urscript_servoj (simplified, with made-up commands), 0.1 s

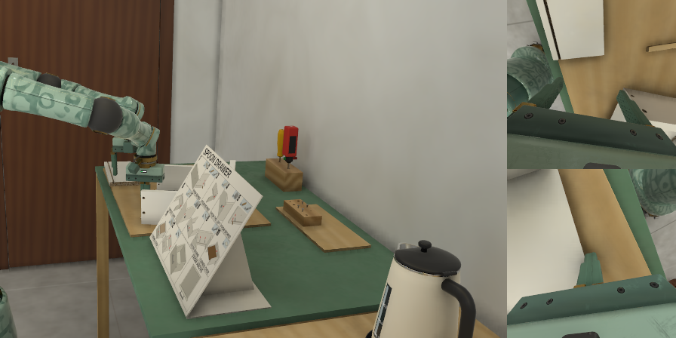R joints 83 24 -104 72 106 -80 17, 544 -162 25, 1 -1 -100, -83 56 -2, 0. L joints 79 -1 -85 50 102 -96 -44, 566 2 73, 3 -2 -100, 83 -56 3, 100. Torso joints 342. Base. Camera -136 -1708 644, 55 79 -28, 83 -56 7
right: servoj([1.4498, 0.4253, -1.8112, 1.2487, 1.8430, -1.3967, 0.2969])
right: rq_move(255)
left: servoj([1.3765, -0.0102, -1.4905, 0.8757, 1.7749, -1.6814, -0.7603])
left: rq_move(24)
set_torso([0.342])
set_base([0.000, 0.000, 0.0000])

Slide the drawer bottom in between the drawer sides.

right: servoj([1.4505, 0.4169, -1.8103, 1.2245, 1.8461, -1.4070, 0.2778])
left: servoj([1.3764, -0.0104, -1.4903, 0.8748, 1.7748, -1.6813, -0.7610])
set_base([0.000, 0.000, 0.0001])
